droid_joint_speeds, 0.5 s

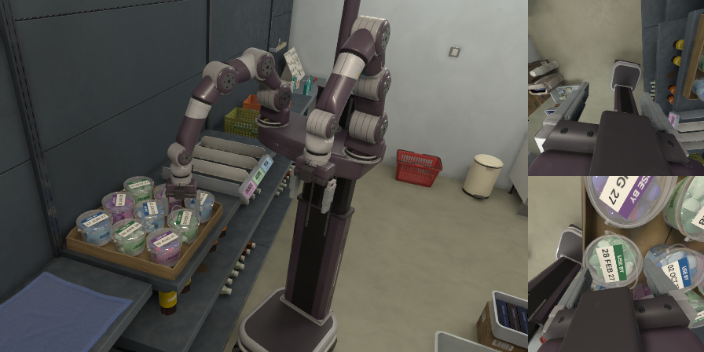R joints 8 39 48 66 1 27 -49, 475 -243 119, 0 1 -100, 65 -76 -1, 94. L joints 2 21 -1 122 0 38 -2, 402 198 340, 0 0 -100, 0 -100 0, 94. Torso joints 971. Base. Camera 1215 615 905, -71 -51 -49, -61 78 9

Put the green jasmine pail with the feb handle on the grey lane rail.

[-0.08, -0.15, 0.02, 0.12, -0.03, 0.03, 0.10, 0.36, 0.00, 0.02, 0.00, -0.03, 0.00, 0.01, 0.00, 0.00, 0.000, 0.000, 0.000, 0.000]
